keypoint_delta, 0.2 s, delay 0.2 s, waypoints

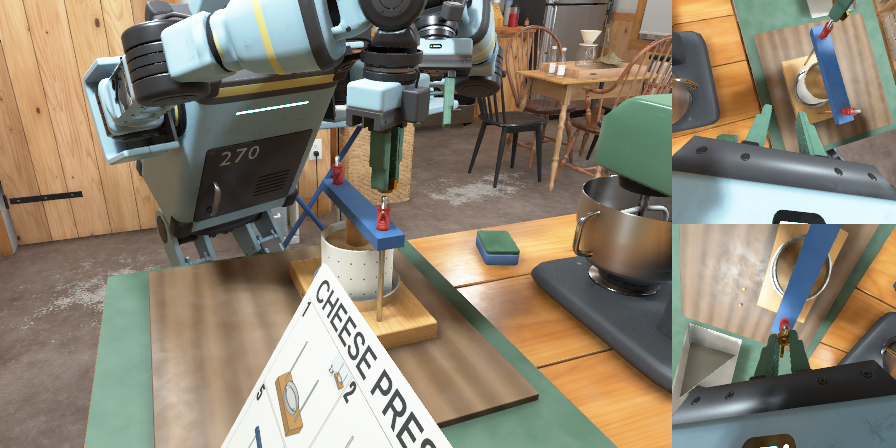R 61 216 605, -1 100 1, 59 0 81, 15. L 150 188 796, -6 86 -50, -99 1 14, 34. Base. Camera 476, 0 42 91, 100 0 0

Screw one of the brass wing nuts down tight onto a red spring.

R499515502509500511492500487 L499500500 B500500500
